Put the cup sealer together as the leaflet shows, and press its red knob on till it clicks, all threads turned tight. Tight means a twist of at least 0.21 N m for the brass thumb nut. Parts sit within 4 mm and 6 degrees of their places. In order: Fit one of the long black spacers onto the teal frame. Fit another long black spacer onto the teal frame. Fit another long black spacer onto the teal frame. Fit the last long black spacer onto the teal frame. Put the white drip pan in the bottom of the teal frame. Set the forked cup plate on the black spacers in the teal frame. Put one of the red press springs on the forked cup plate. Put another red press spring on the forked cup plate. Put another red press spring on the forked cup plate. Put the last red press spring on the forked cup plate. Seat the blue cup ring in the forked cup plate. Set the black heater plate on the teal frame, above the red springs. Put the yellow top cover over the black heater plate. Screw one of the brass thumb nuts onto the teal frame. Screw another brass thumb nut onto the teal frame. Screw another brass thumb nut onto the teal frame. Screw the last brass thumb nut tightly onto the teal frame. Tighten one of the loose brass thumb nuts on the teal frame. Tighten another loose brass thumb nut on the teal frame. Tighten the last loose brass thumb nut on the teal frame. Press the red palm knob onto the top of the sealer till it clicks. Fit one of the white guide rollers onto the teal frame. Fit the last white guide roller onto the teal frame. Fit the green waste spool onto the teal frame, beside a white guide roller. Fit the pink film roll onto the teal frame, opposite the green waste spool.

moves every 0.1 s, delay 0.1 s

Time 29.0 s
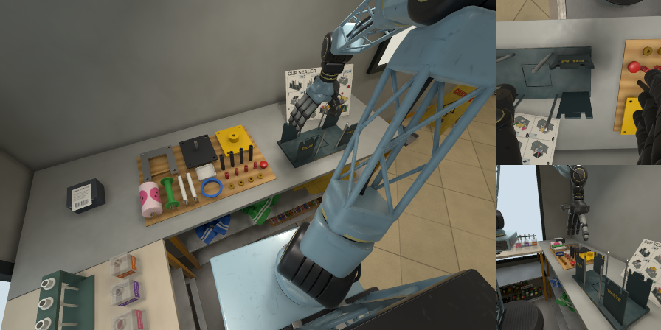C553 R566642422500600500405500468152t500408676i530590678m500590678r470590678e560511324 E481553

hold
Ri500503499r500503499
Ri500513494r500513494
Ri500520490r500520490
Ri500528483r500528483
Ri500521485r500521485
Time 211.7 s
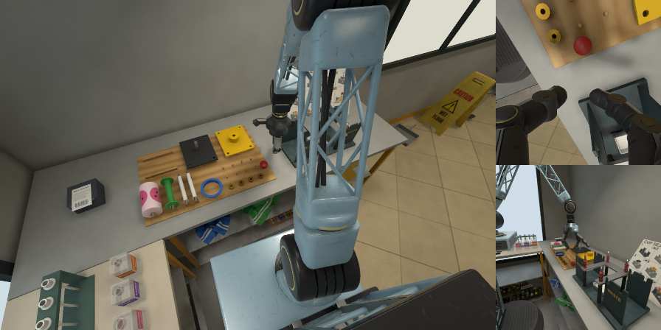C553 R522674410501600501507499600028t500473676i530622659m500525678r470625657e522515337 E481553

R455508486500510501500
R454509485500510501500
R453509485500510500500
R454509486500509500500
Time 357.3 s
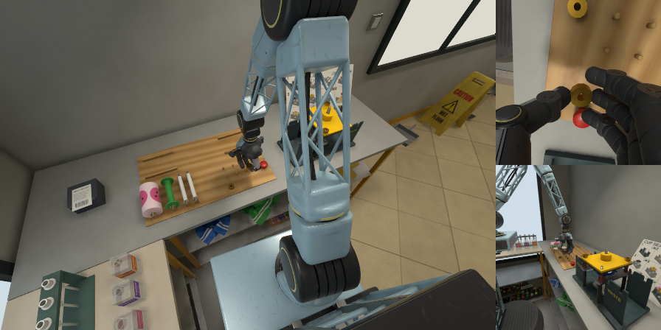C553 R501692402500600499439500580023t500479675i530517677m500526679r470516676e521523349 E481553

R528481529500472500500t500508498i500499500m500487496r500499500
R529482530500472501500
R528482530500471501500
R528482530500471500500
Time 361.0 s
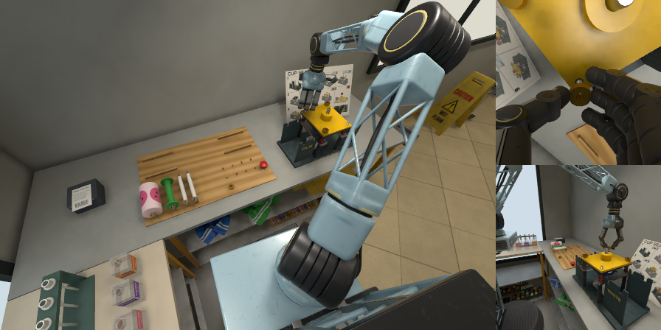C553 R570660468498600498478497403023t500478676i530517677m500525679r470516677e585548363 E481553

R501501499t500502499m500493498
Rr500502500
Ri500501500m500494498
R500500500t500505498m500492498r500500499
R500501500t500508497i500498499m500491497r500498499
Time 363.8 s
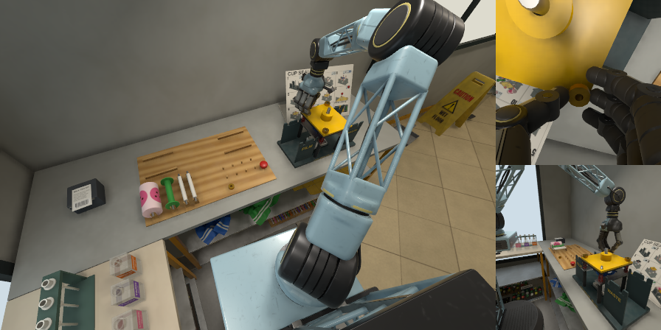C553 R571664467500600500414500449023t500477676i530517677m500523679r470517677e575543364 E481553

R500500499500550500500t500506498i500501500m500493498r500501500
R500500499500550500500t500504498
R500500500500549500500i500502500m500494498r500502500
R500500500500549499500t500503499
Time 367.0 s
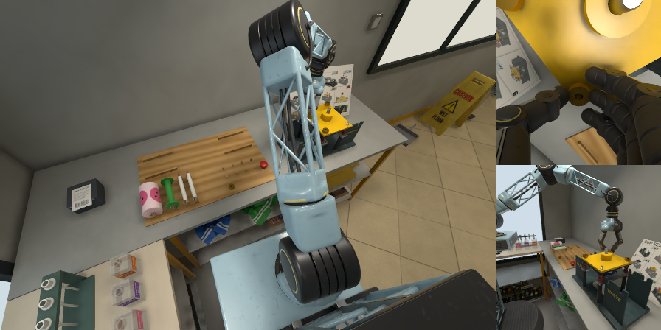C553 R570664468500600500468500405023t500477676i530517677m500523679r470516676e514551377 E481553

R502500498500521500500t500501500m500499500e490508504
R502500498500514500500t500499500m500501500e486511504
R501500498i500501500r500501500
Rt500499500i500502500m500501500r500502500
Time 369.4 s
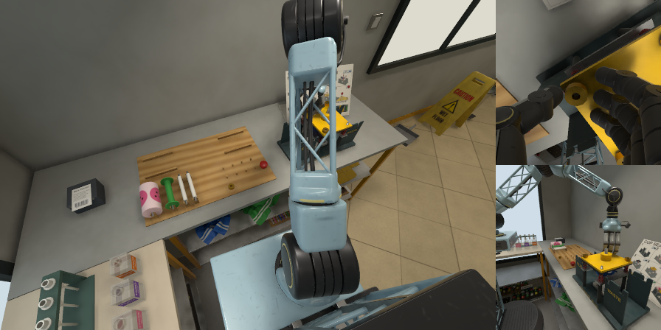C553 R571663467500600500600500498038t500468676i530529678m500530678r470528678e532542372 E481553

R500500500500451501500
R500500500500451500500
R500500500500451500500
R499500500500451501500
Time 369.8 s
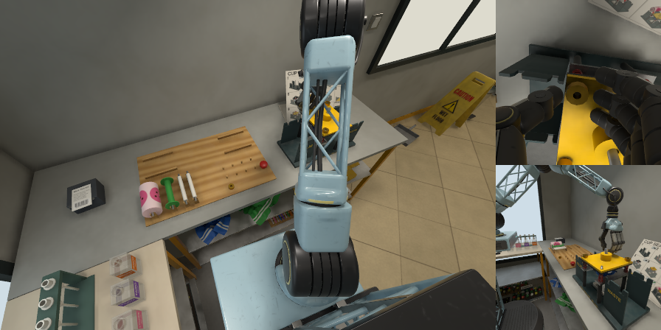C553 R571663467500600500577500563038t500468676i530529678m500530678r470528678e539540371 E481553

R500500500500450501500
R501500500500450500500
R500500499500451500500
R500500499500451501500
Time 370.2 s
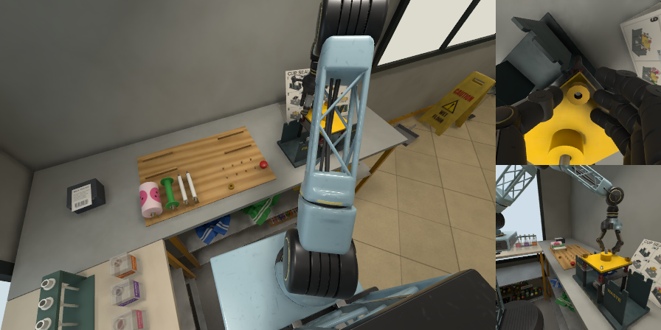C553 R571664467500600500517500599038t500468676i530529678m500530678r470528678e547539369 E481553

R500500500499451501500
R500499500500451500500
R499500500500451500500
R500499500500451501500
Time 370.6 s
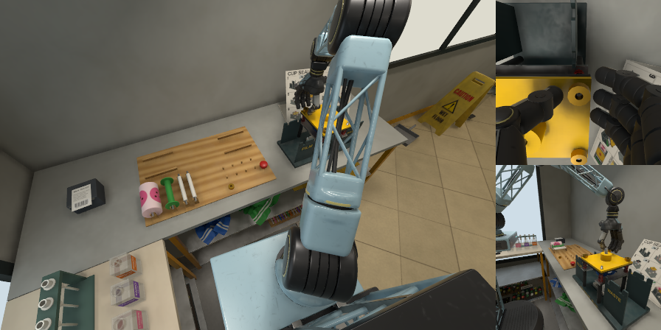C553 R571663467500600500449500586038t500468676i530529678m500530678r470528678e555539367 E481553

R501500500500451501500
R500500500500451500500
R500500500500451500500
R499500500500451500500
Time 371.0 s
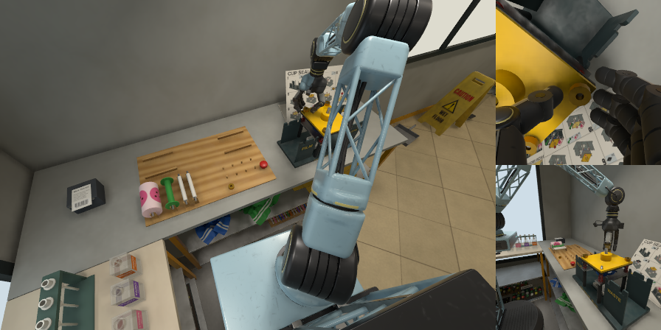C553 R571663467500600500405500533038t500468676i530529678m500530678r470528678e563540366 E481553

R500501500500451501500
R500500500500450501500
R500499500500450500500
R500500500500451500500
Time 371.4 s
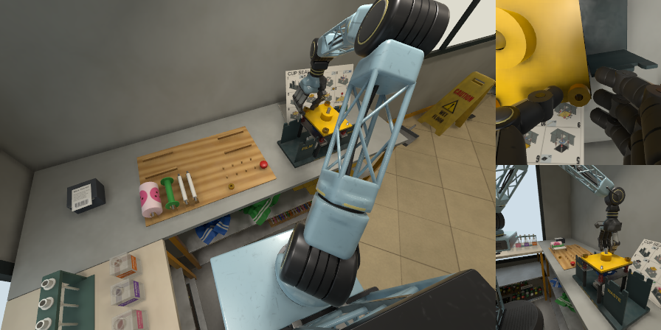C553 R571663467500600500407500463038t500468676i530529678m500530678r470528678e571542365 E481553

R499500500500451500500
R500500500500451500500
R500500500500457500500
R500500500500465501500t500501500i500499500
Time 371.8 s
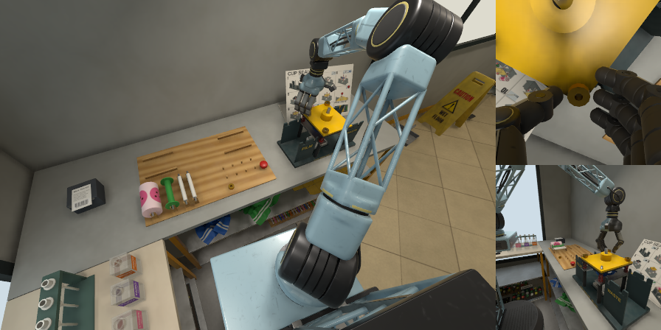C553 R571663467500600500451500413038t500468676i530529678m500530678r470528678e578544364 E481553

R500500500500474501500t500505500i500496500m500496500r500497500
R500501500500482500500t500508500i500492500m500493500r500493500
R500501500500490500500i500495500m500490500r500490500
R499500500500496500500t500505500i500495500m500496500r500496500
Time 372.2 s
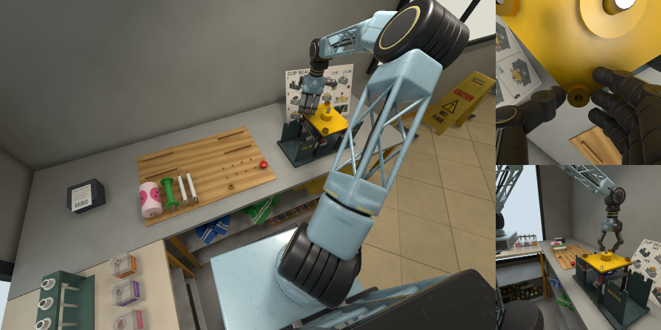C553 R571664467500600500478500403026t500474676i530523678m500524678r470522678e581546363 E481553

Rt500501500i500495500m500501500r500496500
Rt500503499i500499500m500498499r500501500
Rt500507498i500498499m500496499r500499500
R500500499500508500500t500510496i500498498m500493498r500498499
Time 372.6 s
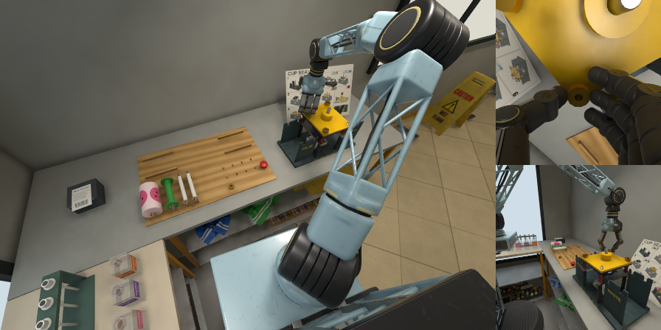C553 R571664467500600500478500402025t500475676i530520678m500524678r470520678e581546363 E481553

R500500499500519500500
R500500499500532500500t500510497i500497499m500493498r500497499
R500500499500543500500t500509497
R500500499500549500500i500499500
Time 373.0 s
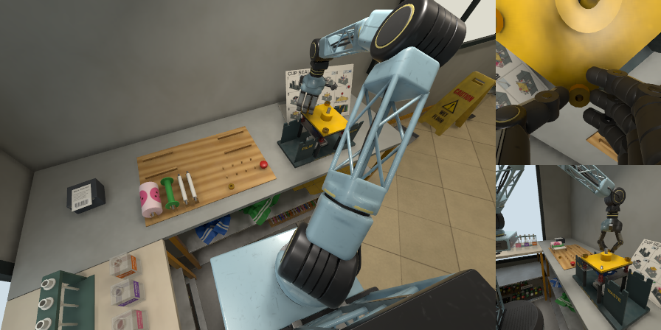C553 R571664468500600500441500419023t500477675i530517676m500524678r470517677e577544364 E481553

R499500499500550499500
R500500499500550499500
R499500499500550500500m500492498
R500499499500549500500
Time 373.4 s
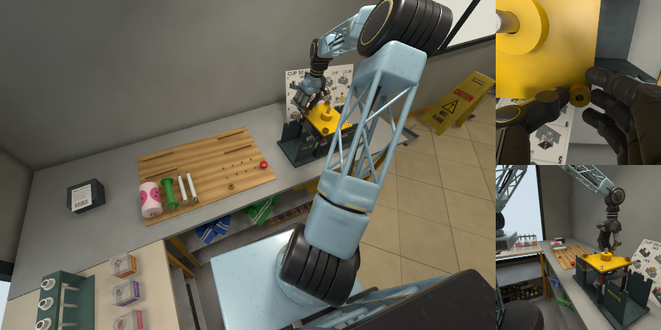C553 R571664467500600500403500478023t500477675i530516676m500524678r470517677e569541365 E481553

R500499500500549500500
R499500500500549499500
R499500500500550499500
R500500500500549499500
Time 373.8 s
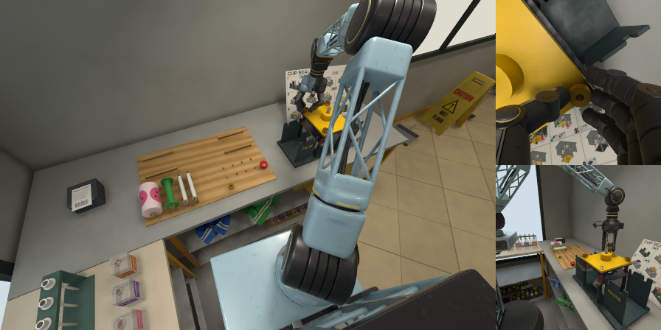C553 R571664467500600500411500546023t500478675i530516676m500524678r470517677e560540366 E481553

R500499500500549500500
R500499500500549500500m500491498
R500500501500550500500
R500499501500550499500r500499500
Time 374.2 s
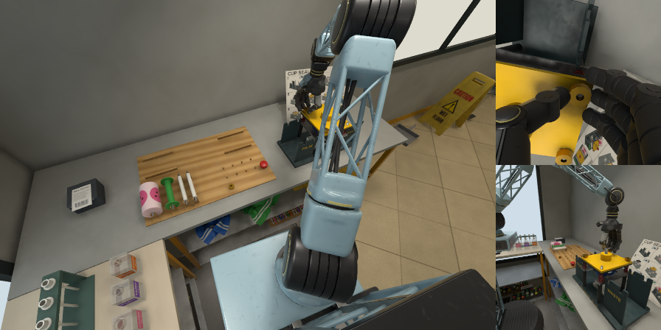C553 R571664467500600500462500593023t500478675i530516676m500524678r470517677e553539368 E481553

R500499500500549499500
R500499500500549499500
R501499500500549500500
R501500501500549500500
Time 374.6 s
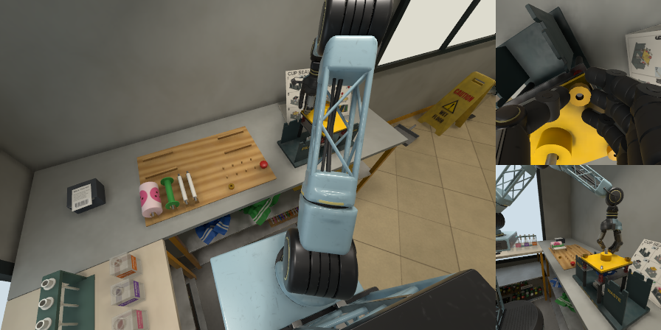C553 R571664467500600500531500595023t500477675i530516676m500524679r470516677e545539369 E481553

R501499501500549499500
R501499501500550499500
R501500500500550499500
R502499500500549500500
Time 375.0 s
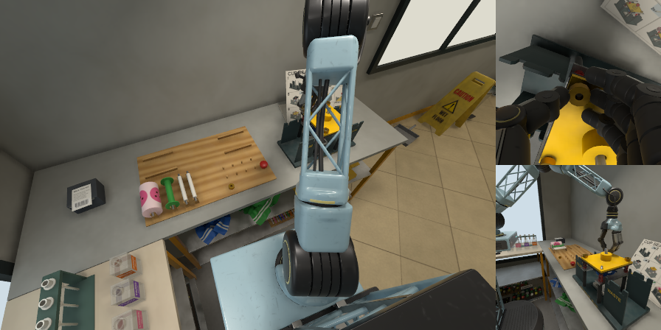C553 R570664467500600500586500552023t500477676i530516676m500523678r470516677e537541371 E481553

R502499500500549500500
R502499500500550499500
R502499500500550499500
R502499500500549499500
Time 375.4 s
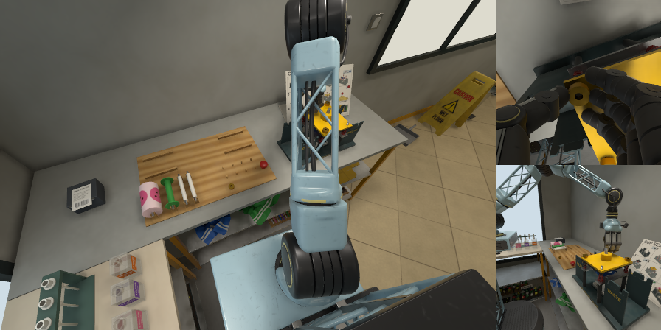C553 R570664467500600500599500484023t500477676i530516676m500523679r470516677e529543373 E481553

R503499499500549499500i500499500
R503499499500549499500
R503499499500550500500
R503499499500550500500
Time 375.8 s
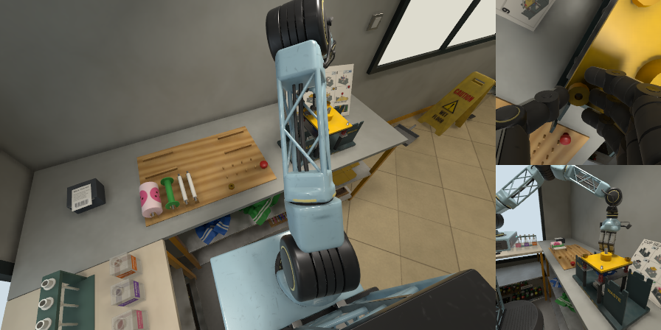C553 R570664467500600500565500424023t500476676i530516676m500523679r470516677e522546375 E481553

R503499499500550499500
R502499498500549499500
R502499498500548499500
R503499498500546500500m500492497
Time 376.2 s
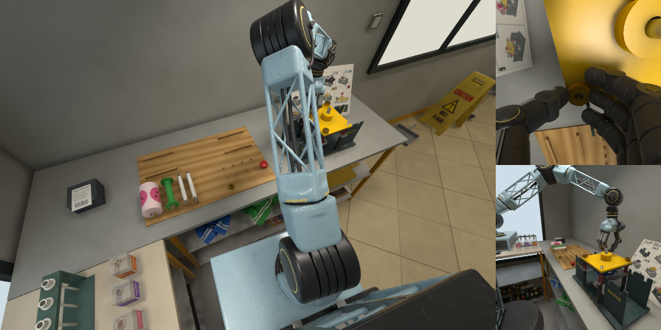C553 R570664468500600500500500400023t500476676i530516676m500523679r470516677e514550377 E481553

R502499498500539500500
R502499498500531500500t500507498m500495498
R502499498499523499500t500502500m500498500
R502500498499516499500t500499500m500501500
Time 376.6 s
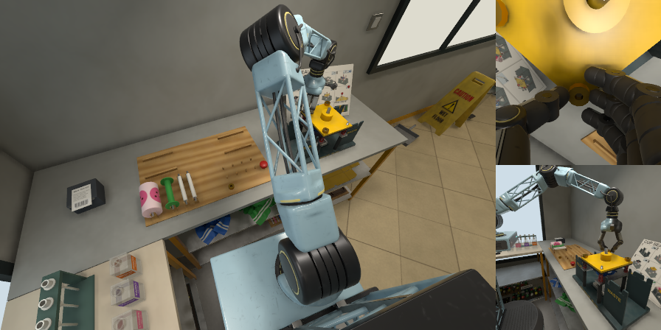C553 R571664468500600500455500411024t500476676i530516676m500524679r470516677e509554378 E481553

Ri500501500r500501500
R501500499500502500500t500499500i500502500r500502500
Rt500499500m500501500
Rt500497500i500504500m500503500r500504500
Rt500492500i500509501m500506500r500509501
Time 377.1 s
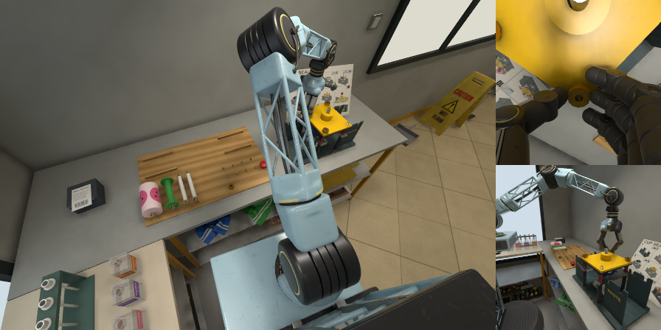C553 R571664467500600500449500414027t500474676i530517676m500525679r470518677e509554379 E481553

Rt500494499i500510501m500504499r500510501
Rt500497499i500508501
R500500499500497500500t500499500
R500500499500488500500i500502501
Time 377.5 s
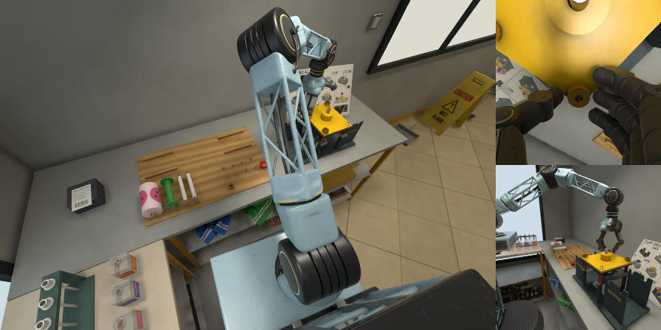C553 R571664467500600500449500414037t500469675i530527677m500529678r470527678e509554379 E481553

R500500500500476500500r500501500
R500500500499464501500
R500500500499457501500
R500500500500454501500
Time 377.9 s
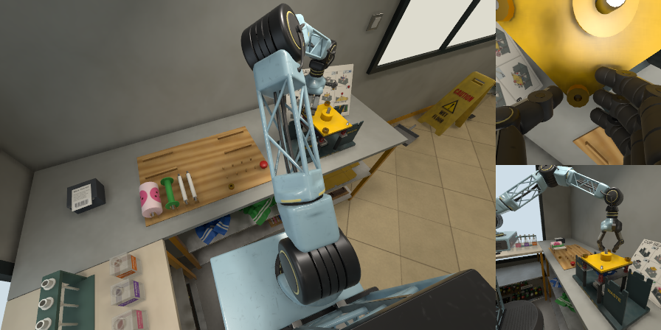C553 R571664467500600499485499401038t500468676i530529678m500529678r470528678e514551378 E481553

R500499500500453500500
R500500500500452500500
R500500500500451500500
R500500500500451501500
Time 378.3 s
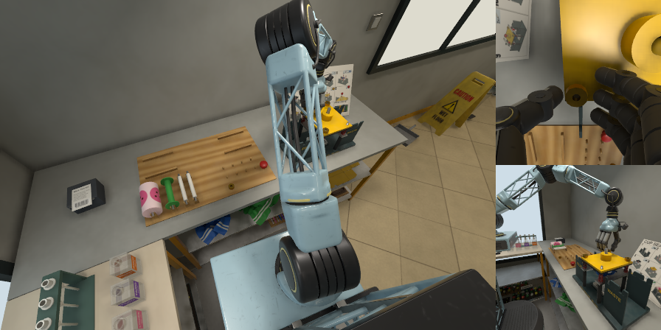C553 R571664467500600500551500414038t500468676i530529678m500529678r470529678e521547375 E481553

R500499499500451501500
R500499500500451501500
R500500500500451501500
R500500500500451500500
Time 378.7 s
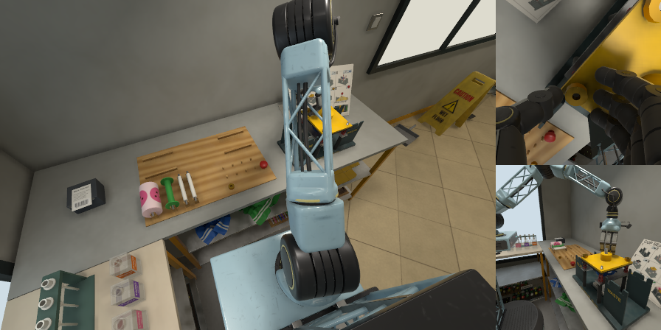C553 R571664467500600500595500467038t500468676i530529678m500529678r470529678e529543373 E481553

R500500500500451500500
R500500499500451501500
R500500500500451501500
R500500500500451501500
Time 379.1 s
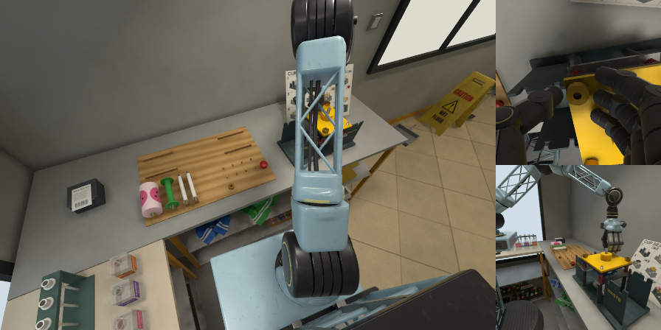C553 R571664467500600500593500536038t500468676i530529678m500529678r470529678e537541371 E481553

R499499500500451500500
R500500500500451500500
R500500500500451500500
R500500500499451501500
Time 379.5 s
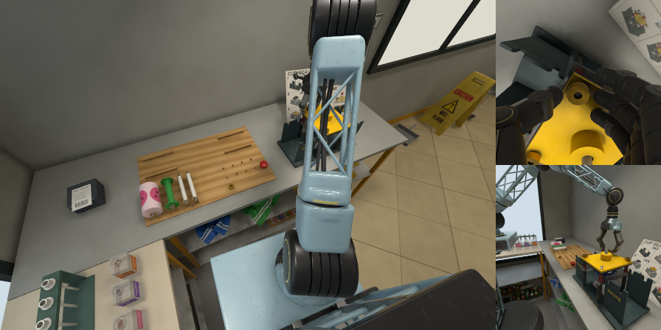C553 R571664467500600500547500588038t500468676i530529678m500529678r470529678e544540370 E481553

R500500500499450501500
R500500500500450501500
R500500500500451501500
R500499499500451500500
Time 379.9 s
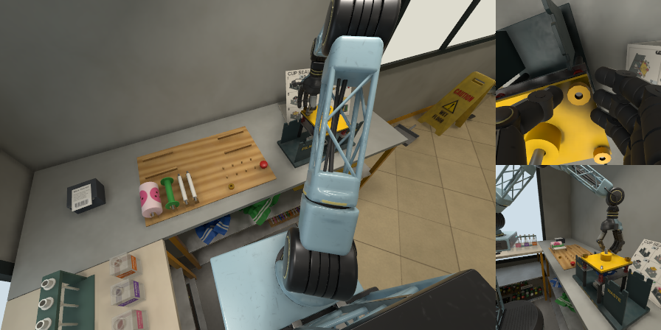C553 R571664467500600500478500598038t500468676i530529678m500529678r470529678e552539368 E481553

R500500500500451500500
R500500500500451500500
R500500500500451501500
R500500500500451501500
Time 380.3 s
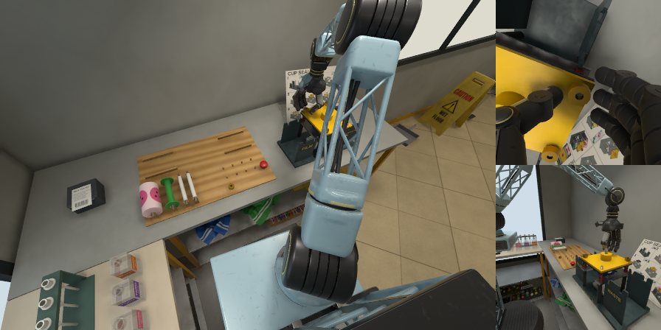C553 R571664467500600500420500560038t500468676i530528678m500529678r470529678e560540367 E481553

R500500500500451501500
R500500500500451500500
R500500500500451500500
R500500500500451500500
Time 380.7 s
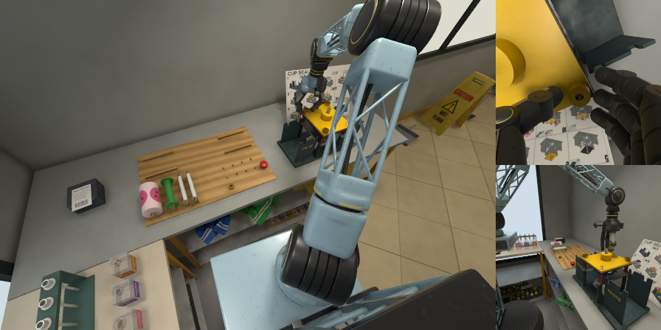C553 R571664467500600500400500494038t500468676i530528678m500529678r470529678e568541365 E481553

R500499500500451501500
R500500500500451501500
R500500500500451500500
R499500500500454500500
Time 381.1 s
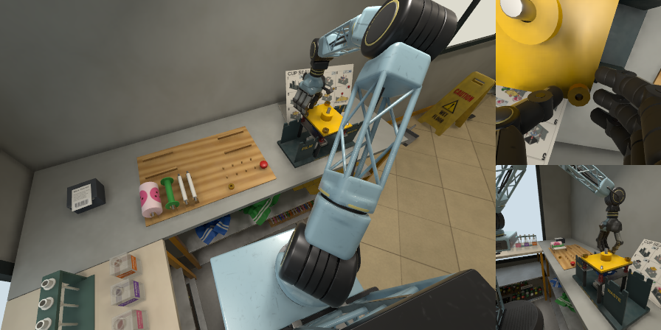C553 R571664467500600500428500431038t500468676i530528678m500529678r470529678e576544364 E481553

R499499500500462500500
R500500499500472501500t500503500i500497500m500497500r500498500
R500501500500480500500t500507500i500493500m500494500r500494500
R500502500500487500500t500510500i500495500m500491500r500491500
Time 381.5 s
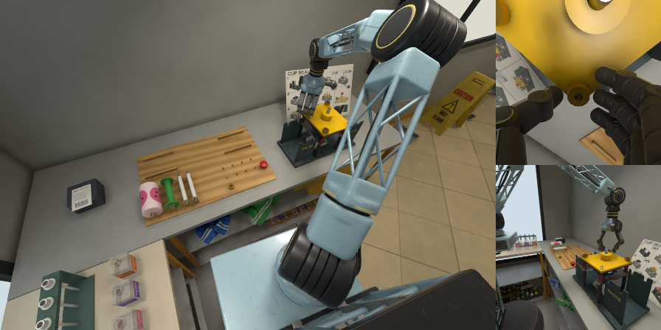C553 R571664467500600500470500405035t500470676i530527678m500528678r470528678e581546364 E481553

R500501500500494500500t500505500i500495500m500495500r500496500
Ri500495500m500501500r500496500
Rt500502499i500499500m500499500r500501500
Rt500506498i500499499m500496499r500499500
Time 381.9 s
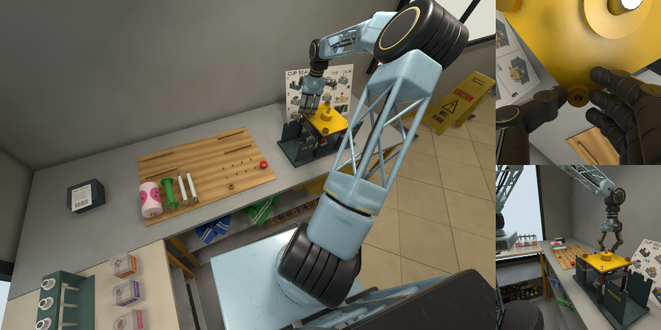C553 R571664467500600500478500402027t500474676i530520678m500525678r470521678e581546364 E481553

R500500500500505500500t500508498i500499499m500495499r500498500
R500500500500516500500t500505499i500500499m500497499r500499500
R499500499500528500500m500496499
R500500499500540500500t500505498r500499499
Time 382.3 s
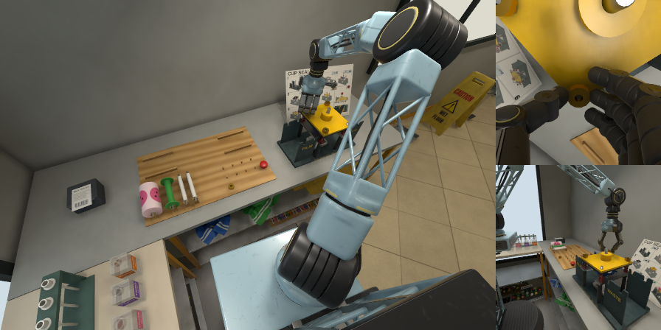C553 R571664467500600500464500407024t500476676i530520677m500524678r470520678e579545364 E481553

R499499499500547500500t500506498i500499500m500495499
R500500499500549499500t500507497
R500500499500549499500t500508497i500498500m500494498r500499500
R500499499500550500500t500508497r500499500
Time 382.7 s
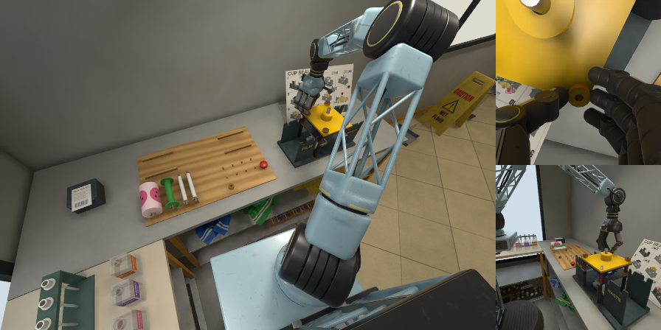C553 R571664467500600500415500448023t500477675i530519677m500524678r470519677e571542365 E481553

R500499499500550500500i500498500m500493498r500498500
R500499499500549499500
R499499500500549499500t500508498m500492498
R499499500500549500500
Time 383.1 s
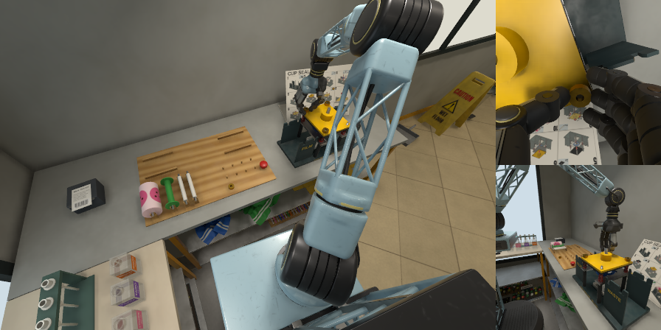C553 R571664467500600500401500516023t500478675i530518677m500524678r470517677e563540366 E481553

R500499500500549500500r500499500
R500500500500549499500i500499500m500491498
R500500500500550499500
R500499501500550499500r500499500
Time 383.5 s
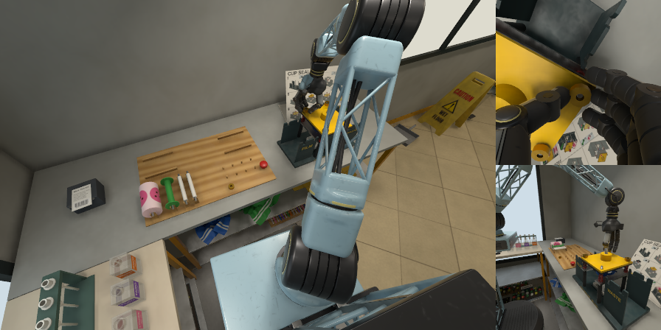C553 R571664467500600500435500576023t500478676i530517677m500524678r470517677e555539368 E481553

R500500501500549500500
R501500501500549500500
R501500500500549499500t500509497i500499500
R501500500500549499500
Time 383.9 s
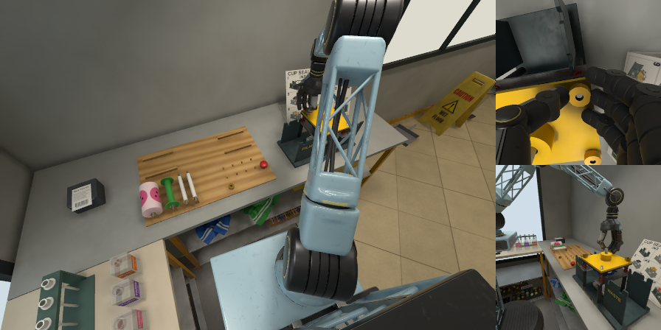C553 R571664467499600500500500600023t500477676i530517677m500524679r470516677e547539369 E481553

R501500500500550499500
R502500500500550500500
R502500500500549500500
R502499500500549499500
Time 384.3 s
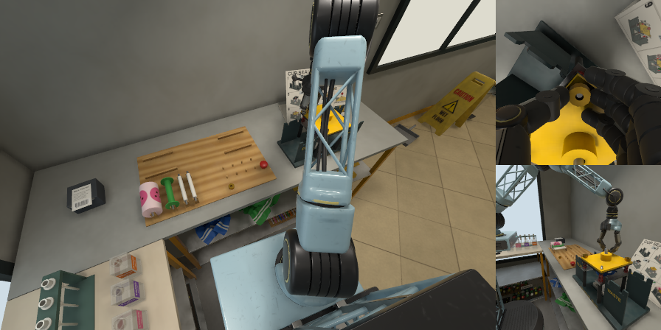C553 R570664467499600500565500576023t500477676i530516677m500524679r470516677e540540371 E481553

R502499500500550499500
R502500500500550499500
R503500500500549500500
R503499500500549499500m500491497
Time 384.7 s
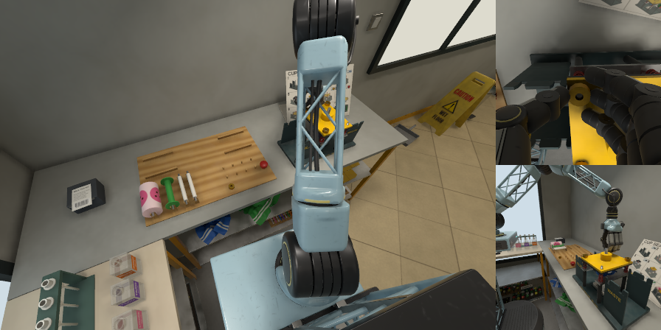C553 R570664467500600500599500515023t500477676i530516677m500523679r470516677e532542373 E481553

R503499499500549499500
R503499499500550499500
R503499499500550500500
R503500499500549500500
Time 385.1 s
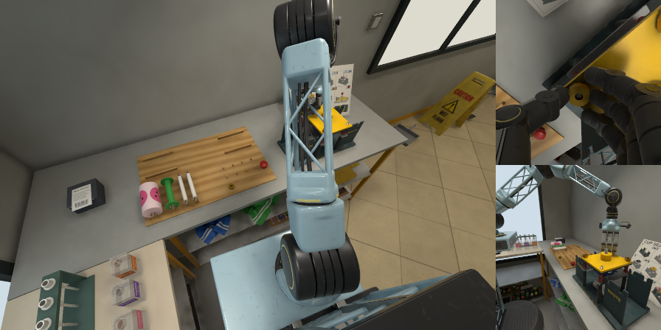C553 R570664468500600500585500447023t500477676i530516677m500523679r470516677e524545374 E481553

R502499498500549499500
R503499498499550499500
R502499498499549499500
R502499498500548500500
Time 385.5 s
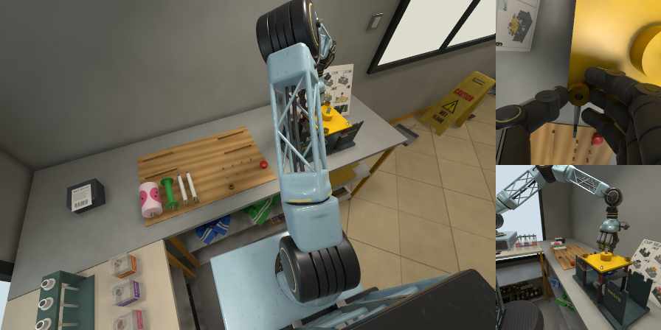C553 R570664468500600500531500405023t500477676i530516677m500523678r470516677e516549377 E481553

R502499498500547499500
R502499498500542499500
R502499498500534500500t500509497m500493498
R502499498500525500500t500504499m500497499
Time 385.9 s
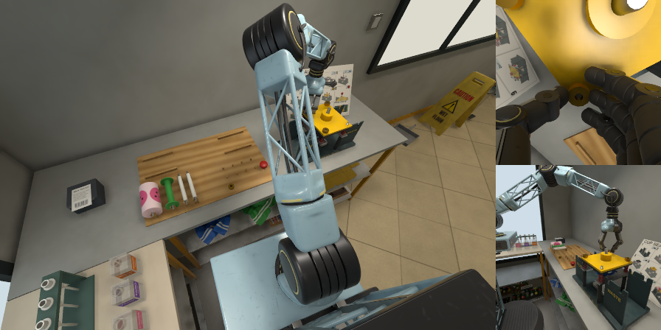C553 R570664468500600500469500405023t500477676i530516677m500523678r470516677e510553378 E481553

R502499498499518500500t500499500m500499500
R501499498499510500500i500501500m500500499r500501500
Rt500499500i500502500m500501500r500502500
Rt500499500
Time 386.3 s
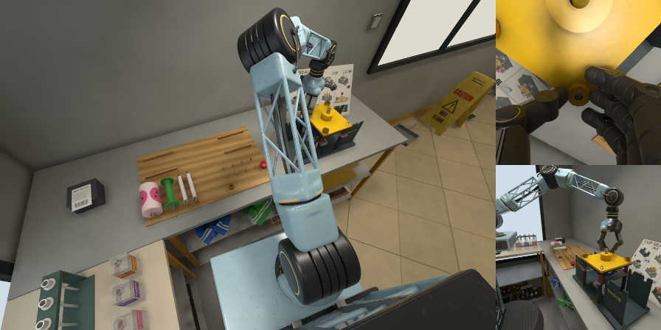C553 R571664467500600500449500414026t500475677i530516677m500524678r470516677e509555379 E481553

Rt500498500i500503500m500502500r500503500
Rt500494499i500508500m500505499r500508500
Rt500492499i500510501m500506500r500510501
Rt500495499i500509501m500504500
